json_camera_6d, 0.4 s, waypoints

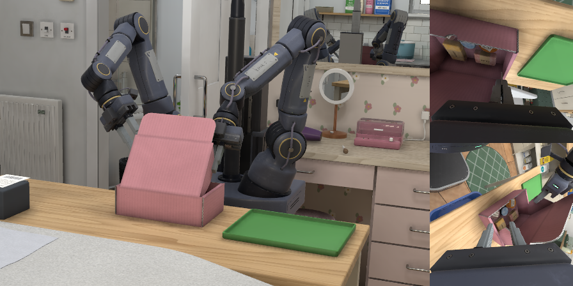R -219 -4 1953, 53 82 -22, 59 -54 -61, 35. L -7 63 1830, -24 85 -47, 96 15 -23, 2. Base. Camera 567, 3 -98 -21
{"right": {"position": [-0.219, -0.004, 1.953], "rotation": [0.614, -0.191, 0.766, 0.588, -0.536, -0.606], "gripper": 0.035}, "left": {"position": [-0.007, 0.063, 1.830], "rotation": [0.128, 0.514, 0.848, 0.961, 0.147, -0.234], "gripper": 0.002}, "base": [0.000, 0.000, 0.000]}

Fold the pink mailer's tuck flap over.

{"right": {"position": [-0.240, -0.018, 1.933], "rotation": [0.511, -0.517, 0.687, 0.308, -0.636, -0.708], "gripper": 0.035}, "left": {"position": [-0.008, 0.063, 1.829], "rotation": [0.127, 0.516, 0.847, 0.961, 0.148, -0.234], "gripper": 0.000}, "base": [0.000, 0.000, 0.000]}
